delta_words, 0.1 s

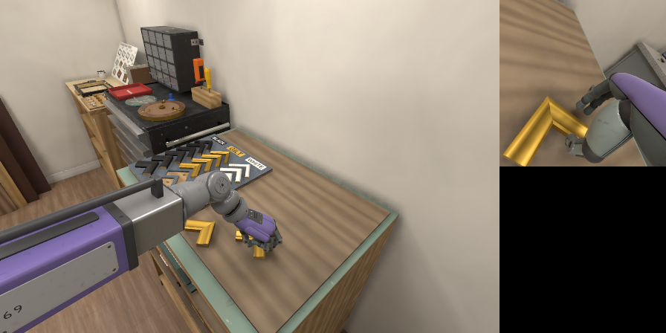R 32 545 427, 1 100 -1, 100 -1 -7, 40, tips 15 19 122, 23 75 123, 6 75 123, -8 32 78, -18 33 70. Base. Camera 590, 0 57 82, 100 -1 0

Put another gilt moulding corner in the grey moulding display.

R left 1 down 12 away 1 tipaway 0 close 5t499500500i500499500m500499500r499500500l501500500 B500500500
